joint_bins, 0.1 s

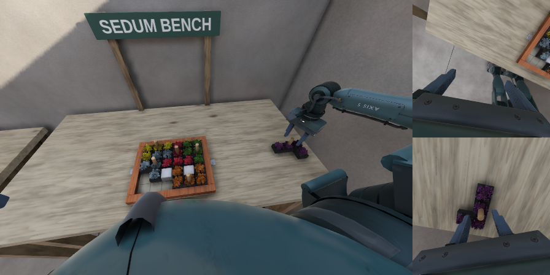R joints 102 93 -115 103 -94 78 88, 342 -506 923, 0 0 -100, 98 22 0, 48. L joints 140 87 -120 127 104 -104 41, 310 361 1095, 0 0 -100, 0 -100 0, 110. Torso joints 431. Base. Head -20 48. Camera 104 -27 1357, 63 -23 -74, -34 -94 0

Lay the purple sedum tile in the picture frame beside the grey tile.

127 127 128 128 128 127 128 112 128 128 128 128 128 128 128 255 128 128 128 128 128 128
